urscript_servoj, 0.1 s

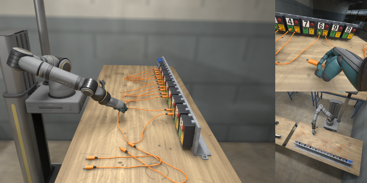R joints 118 66 78 123 -46 25 14, 401 -190 899, 17 55 -82, 92 -38 -6, 0, tips 15 29 90, 16 44 91, 6 37 57. Torso joints 540. Base. Camera 444 -1153 1422, 3 92 -40, 100 -3 3
servoj([2.0549, 1.1535, 1.3629, 2.1503, -0.8057, 0.4445, 0.2385])
rq_move(255)
set_thumb([0.015, 0.029, 0.090])
set_index([0.016, 0.044, 0.091])
set_middle([0.006, 0.037, 0.057])
set_torso([0.540])
set_base([0.000, 0.000, 0.0000])

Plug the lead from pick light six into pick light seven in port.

servoj([1.7830, 0.7142, 1.2013, 2.1948, -0.7652, 0.1143, 0.7963])
rq_move(253)
set_thumb([0.015, 0.031, 0.089])
set_index([0.016, 0.041, 0.090])
set_middle([0.006, 0.037, 0.056])
